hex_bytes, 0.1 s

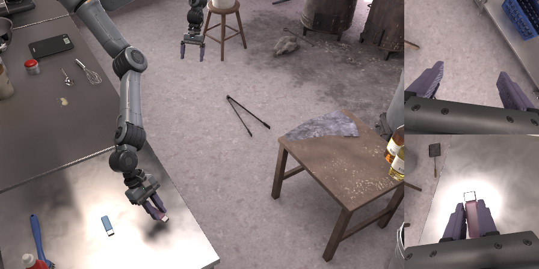R -173 1026 670, 45 82 -35, -61 0 -79, 23. L -89 1110 1676, -12 90 -41, -96 0 29, 94. Base. Camera 1990, -2 71 71, 100 3 0

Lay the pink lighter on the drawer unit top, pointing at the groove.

7BC7B77D08EB8006A5FF8800800800800800800000800800800
